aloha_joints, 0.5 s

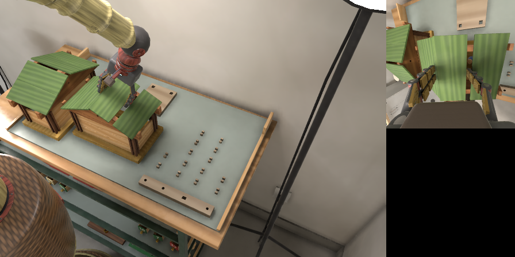R joints 2 10 45 86 30 51 -40, 535 94 229, -13 40 -91, 25 -87 -42, 85. Torso joints 377. Base. Camera 124 -641 1025, 47 43 -77, 68 -73 0
[0.033, 0.171, 0.793, 1.507, 0.531, 0.892, -0.703, 0.65, 0.377, 0.000, 0.000, 0.000]

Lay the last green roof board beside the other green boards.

[0.041, 0.151, 0.765, 1.508, 0.505, 0.935, -0.683, 0.64, 0.377, 0.000, 0.000, 0.000]
